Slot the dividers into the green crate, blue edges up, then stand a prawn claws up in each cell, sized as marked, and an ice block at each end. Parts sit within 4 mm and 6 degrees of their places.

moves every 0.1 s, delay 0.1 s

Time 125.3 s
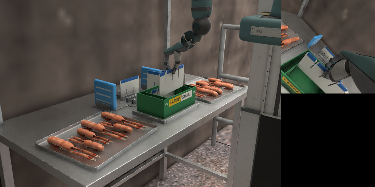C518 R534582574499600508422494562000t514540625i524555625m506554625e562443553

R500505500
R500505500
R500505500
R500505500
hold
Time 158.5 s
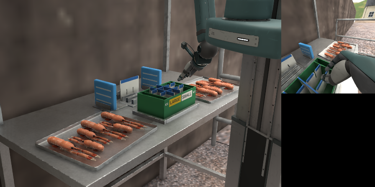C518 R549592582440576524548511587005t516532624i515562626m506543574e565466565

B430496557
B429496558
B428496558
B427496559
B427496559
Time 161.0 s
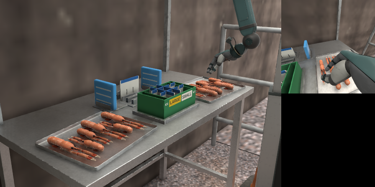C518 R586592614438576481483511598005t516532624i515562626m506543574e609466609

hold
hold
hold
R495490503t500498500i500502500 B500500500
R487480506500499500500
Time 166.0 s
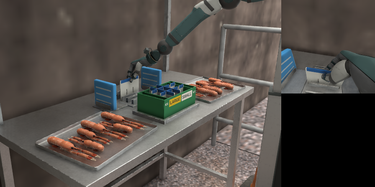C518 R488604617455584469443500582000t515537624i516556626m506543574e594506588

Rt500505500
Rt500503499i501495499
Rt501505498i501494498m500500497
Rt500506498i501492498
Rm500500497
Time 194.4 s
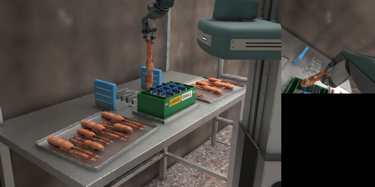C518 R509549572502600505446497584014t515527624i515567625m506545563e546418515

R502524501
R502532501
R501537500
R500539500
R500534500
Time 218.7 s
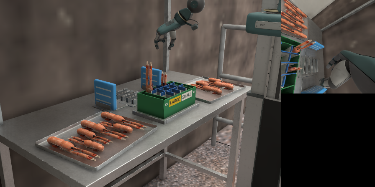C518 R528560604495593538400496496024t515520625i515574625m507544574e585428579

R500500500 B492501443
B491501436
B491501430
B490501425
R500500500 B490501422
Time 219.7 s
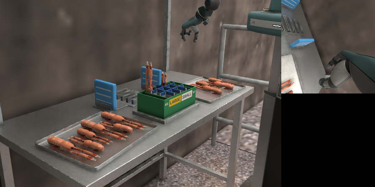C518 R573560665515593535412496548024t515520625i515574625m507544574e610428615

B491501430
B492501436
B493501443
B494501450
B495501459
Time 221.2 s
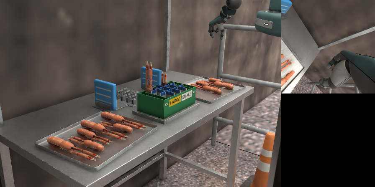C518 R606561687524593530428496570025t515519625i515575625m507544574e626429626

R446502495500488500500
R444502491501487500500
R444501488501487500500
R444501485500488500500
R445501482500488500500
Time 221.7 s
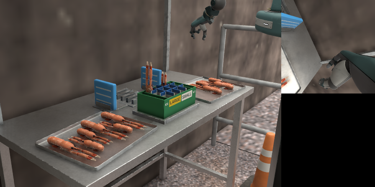C518 R578561684517592535414497551026t515519625i515575625m507544574e613432623

R446501480500488500500
R448501477500488500500
R448500475501488500500
R449500472501488500500
R451501470500488500500
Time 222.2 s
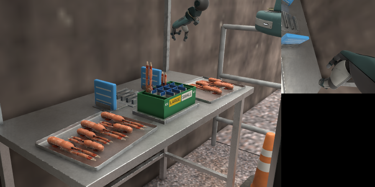C518 R550562673510592539405497530026t515519625i515575625m507544574e601435617

R453501468500489500500
R454500466500489500500
R456500463501489500500
R458500461501489500500
R459500460500489500500
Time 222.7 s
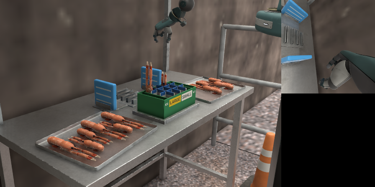C518 R525562655502591541400498509026t515519625i515575625m507544574e591438609

R460500459500489500500
R463500456501489500500
R465500455501489500500
R467500453500489500500
R468500452500490500500
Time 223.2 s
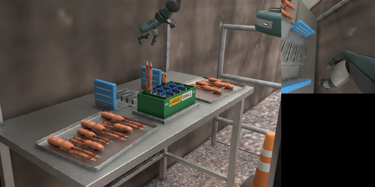C518 R505562634494591541401499489026t515519625i515575625m507544574e583441598

R471500451500490501500
R473499450500490501500
R475499449500489500500
R477500448501489500500
R479500447500490500500
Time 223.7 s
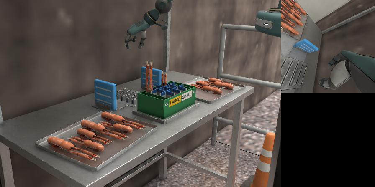C518 R490562608486591540405499470026t515519625i515575625m507544574e577444587

R481499446500490500500
R484499445500490500500
R485499445500490501500
R487499445500490501500
R490500444501490500500
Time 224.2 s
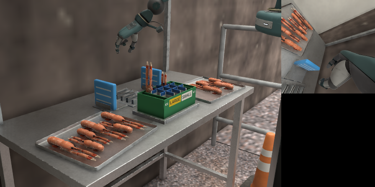C518 R480561579478590538412499452026t515519625i515575625m507544574e574447574

R492500443500490500500
R494499443500490500500
R496499444500490500500
R498500444500490500500
R500502443500490500500
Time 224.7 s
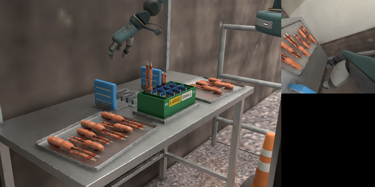C518 R476561550472590534422500437026t515519625i515575625m507544574e573451561

R501504443500490501500
R503508444500491501500
R504513446500491500500
R505519448500491500500
R506525451500492500500
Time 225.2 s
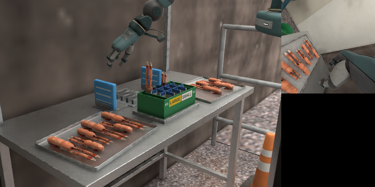C518 R477566520466589529435500424026t515519625i515575625m507544574e572459548

R506533456500493500500
R506540463500494501500
R506547473500496501500
R506551482500497500500
R506552491
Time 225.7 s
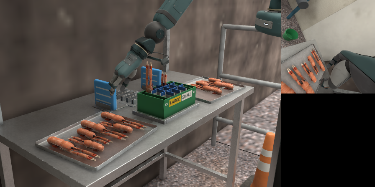C518 R480587501463589526443501418026t515519625i515575625m507544574e570479539

R506549497
R506539501
R505527502
R503514501
hold
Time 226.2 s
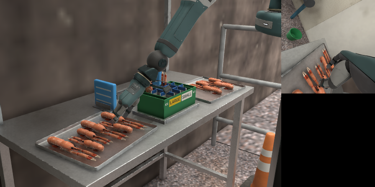C518 R482608500463589526444501417026t515519625i515575625m507544574e569494538

hold
hold
hold
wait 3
R500510502
R500520504499501500500
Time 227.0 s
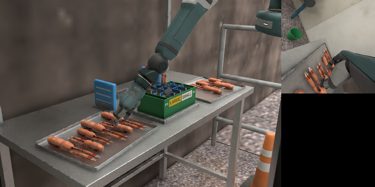C518 R482609500463589526444500417026t515519625i515575625m507544574e569495538

R500526505499502500500
R500527504
R501523503
R500517501
R500513500
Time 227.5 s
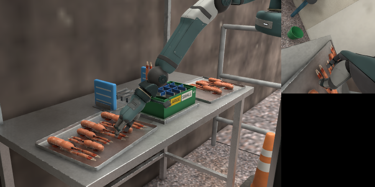C518 R482622502464590525443500418026t515519625i515575625m507544574e570508539

R500512500
R501507500
hold
hold
R500500500t500506500i500496500
hold
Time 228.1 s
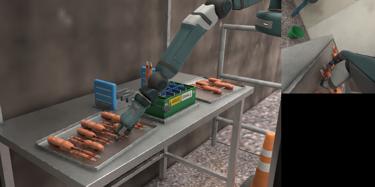C518 R483625502463590525443500418025t515519625i515575625m507544574e570512539

Rt500506500i500495500
Rt500505500i500496500
Rt500505500i500496500
Rt500502499i500498499
Rt500506498i500494498m500500499
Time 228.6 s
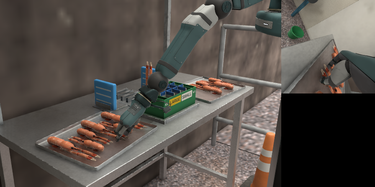C518 R483625502463590525443500418016t515526625i515570625m507544574e570512539

Rt500510497i501490497m500500497
Rt501511497i502489498
Rm500500497
Ri501490498m500500497
Rm500500497
Rm500500497
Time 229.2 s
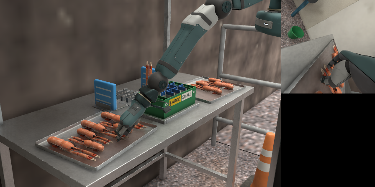C518 R483625502463590525443500418014t515527624i515568625m507544569e570512539

R500499500
R499496500m500500497
R499492501
R499484501m500500497
R498475501
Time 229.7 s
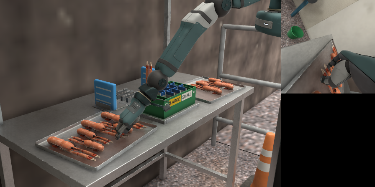C518 R482622502463589525443500418014t516528624i515568625m507544565e570508539

R496466503501500501500
R495459505502499502500m500501499
R493455509503497505500
R491455514504496507500
R486458519506495510500
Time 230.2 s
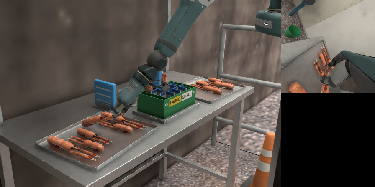C518 R479600506456586527446499416014t516528624i515568625m507545563e568487540

R481461523508494512500
R476465525508494513500
R471467526508496513500
R467468525507498511500
R464466524505500509500
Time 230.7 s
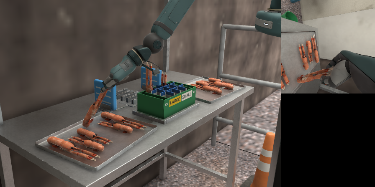C518 R465580518436569533454500411014t516528624i515568625m507545563e567477547

R467463522503501506500
R474460521502502503500
R486456521500503500500
R497453521499504499500
R509452522499504499500
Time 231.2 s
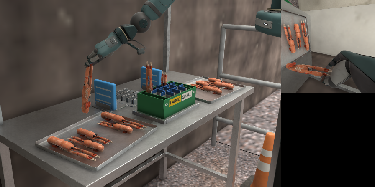C518 R454558529435566538450500414014t516528624i515568625m507545563e568466553

R518454523499504498500t499509498i502489498
R526457523499504497500
R531460523499504497500
R536463523499504498500
R539466523498504498500
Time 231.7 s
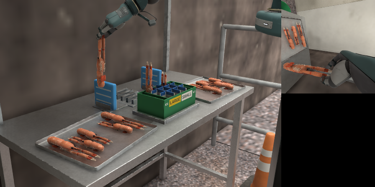C518 R468535541439569540444500417014t515527624i516567625m507545563e580441560

R541469523498504497500
R543472522499504497500
R545475522499503497500
R547478521499504497500
R549481520499504497500
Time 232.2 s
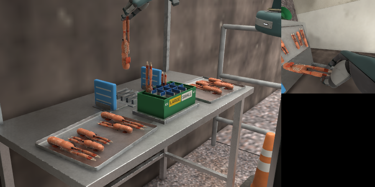C518 R492521552445572542439500421014t515527624i516567625m507545563e601421566

R549485519499503498500
R547488518499503498500
R542491516499503498500t501510498
R535494513499503498500
R527497509499502498500
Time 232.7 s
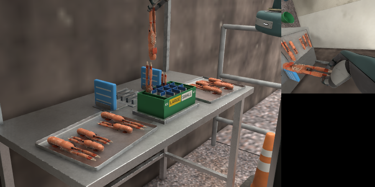C518 R516515560449574543435499424014t515527624i516567625m507545563e621411570

R517499506
R509500504500501499500
hold
hold
hold
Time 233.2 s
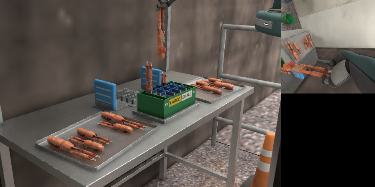C518 R521514562450575543434500425014t515527624i516567625m507545563e625410571

hold
R500503500
R500508500
R500516501499501500500t502510497i500491497
R500524502
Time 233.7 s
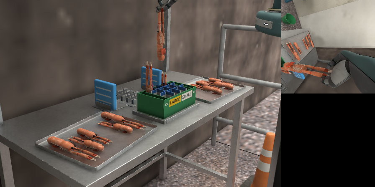C518 R521518562451576543434499425014t515527624i516567625m507545563e622411571

R500534502498502500500
R500540502498502500500
R500542502498502500500
R501541502498502500500
R502535501
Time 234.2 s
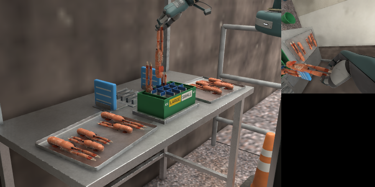C518 R521539563453577542431497428014t517527624i515568625m507545563e604419569

R502526501499501500500
R502516501499501500500t500510498i502490498
R501509500
hold
hold
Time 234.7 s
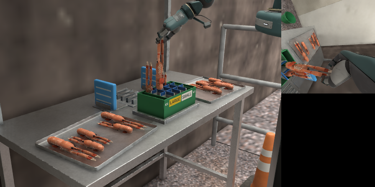C518 R521548563453578542430496429014t516527624i515568625m507545563e597424568

hold
hold
R501500501
R501501502
R502503503500501500500
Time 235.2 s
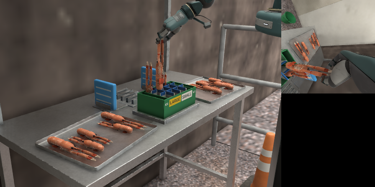C518 R521548564453578542430496429014t516527624i516568625m507545563e597424568

R503505503t499510498
R502510502
R502516502
R501524501
R500531501
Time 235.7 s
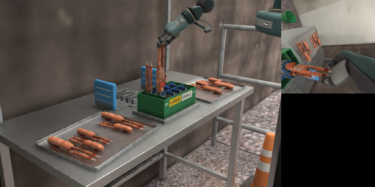C518 R522555565454578542429496429014t515527624i516568625m507545563e591428568

R500537500
R500540500
R500534500
R501527500
R501518500
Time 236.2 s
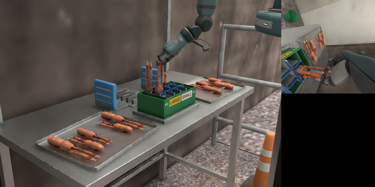C518 R522574565454578543429496429014t515527624i516568625m507545563e577444567

R501512500
R500506500
hold
hold
R500499500
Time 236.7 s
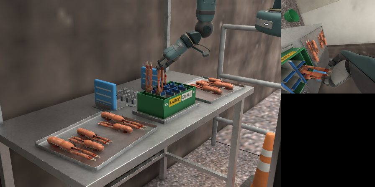C518 R522577565453577542429496429014t514528624i515568625m507545563e575447566

R500496500
R500495500
R500496500
Rt502510498
R499499500
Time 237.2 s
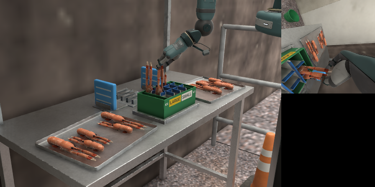C518 R522575565454578542429496429014t515527624i516568625m507545563e576445566

R499501500
R499503500
R500504500
R500504500
hold
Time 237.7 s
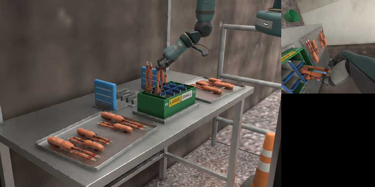C518 R522576565453578542429496429014t515527624i515568625m507545563e575447566

hold
R500499501
R500496501
R501495500
R501496500
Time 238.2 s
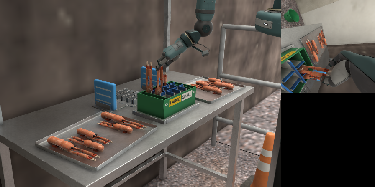C518 R522575565454578542429496429014t516527624i516568625m507545563e576445566

R501498500
R501500500
R501502500
R502503500
R501504500
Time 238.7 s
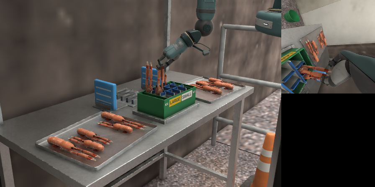C518 R523576565454578542429496429014t516527624i516568625m507545563e575446566

R500504500
hold
hold
R501499500
R500496500
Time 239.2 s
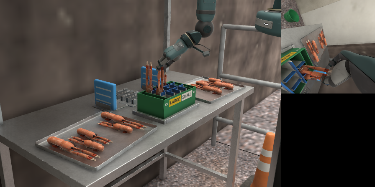C518 R523576565453578542429496429014t515527624i515568625m507545563e575446566

R500495500
R499496500
R499498501
R499500501
R499502501
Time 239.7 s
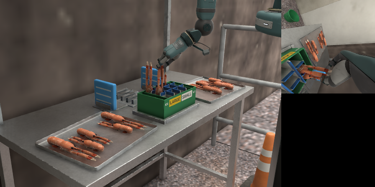C518 R522575565454578543429497429014t516527624i516568625m507545563e576445566

R499504501
R500504501
R500503500
R500502500
hold
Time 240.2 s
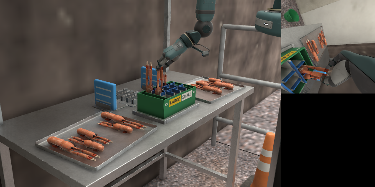C518 R522576565453578543429496429014t515528624i515568625m507545563e575447566

hold
R500501497499500496500
R499501493498500494500t501507498i501492498
R499501494499500496500t500502500i500497500
Rt500499500i500501500
R500501500500500499500t500497500i500503500
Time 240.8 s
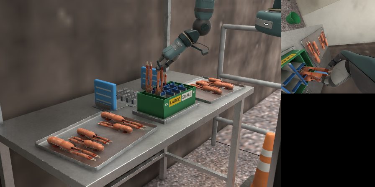C518 R522577563457580542429499429015t515526625i515568625m507545563e576445566

Rt501496500i501505500
hold
Rt500496500i500502500m500500502
Rt500497500m500499506
R500499500m500498507
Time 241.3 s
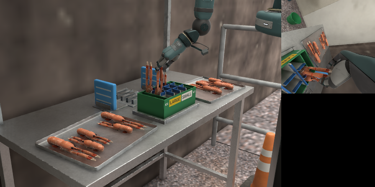C518 R522577563458581542429500430022t515522625i516573625m507545564e576445566

R500493500m499499507
R500486500m499500505
R500479500m500500504
R501476500
R500479500
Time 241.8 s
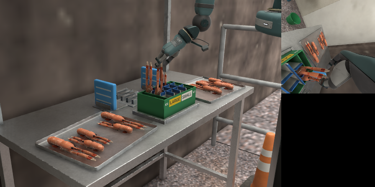C518 R522570563458581542429500429023t515520625i515573625m506543573e581438566

R500484501
R500491501
hold
hold
hold
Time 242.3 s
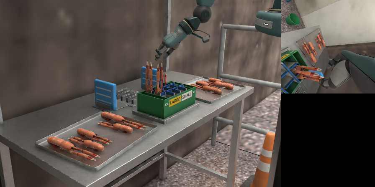C518 R522564563458581542429500429023t515520625i515573625m507543574e584434567

hold
R489501496500499501500t500501500
R477503492501498501500t500505499i500496500m500500499
R465504488501497501500t500501500i500501500m500501500
R457504484502496502500i500500501
R454503481502496502500i500501500
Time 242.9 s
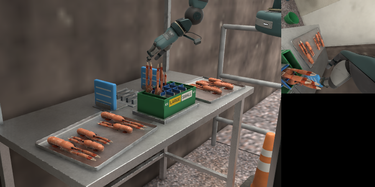C518 R508566558455579541432500427021t515522624i515573625m507544574e580440564

R454502479502495502500
R454502478502495503500
R454502477502495503500
R454504475502495503500
R455508474502495503500
